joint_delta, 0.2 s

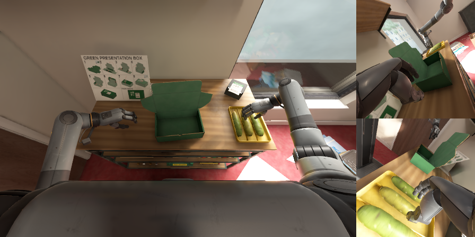R joints 21 45 0 65 80 -98 -96, 509 -443 878, 0 0 -100, 2 100 0, 47, tips 17 15 123, 26 78 125, 6 79 124, -15 79 121. L joints -19 31 13 126 88 -74 -58, 416 241 966, 20 -38 -90, -41 81 -43, 37, tips 17 -20 123, 26 -73 124, 6 -73 125, -13 -41 67. Torso joints 749. Base. Head 0 58. Camera 119 0 1489, 53 0 -85, 0 -100 0

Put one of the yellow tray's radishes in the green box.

R512484483450487526465501t500499500i500500500m500500500r500500500 L500500500500500500500499t500500500i500501500m500501500r500500500 B500500500 E501500
